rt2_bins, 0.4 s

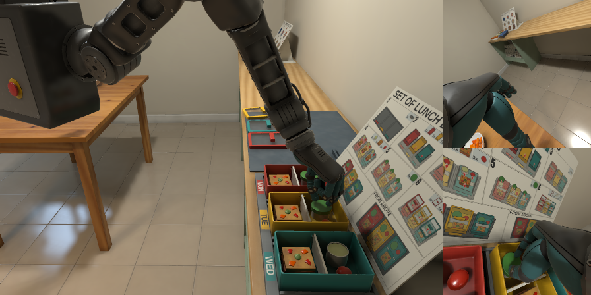R 160 -722 60, 0 0 -100, -22 -98 0, 8, tips 15 31 124, 15 64 125, 7 44 68, -10 41 61. L 380 382 238, 0 0 -100, -100 0 0, 96, tips 15 12 123, 21 -106 124, 4 -106 125, -13 -107 122. Base. Camera -469 -824 495, 77 45 -44, 49 -87 -3

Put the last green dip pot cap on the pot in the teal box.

0 128 128 129 128 128 128 217 128 123 129 128 132 129 128 128 131 128 127 132 128 128 128 128 128 128 0 128 128 128 128 128 128 128 128 128 128 128 128 128 128 128
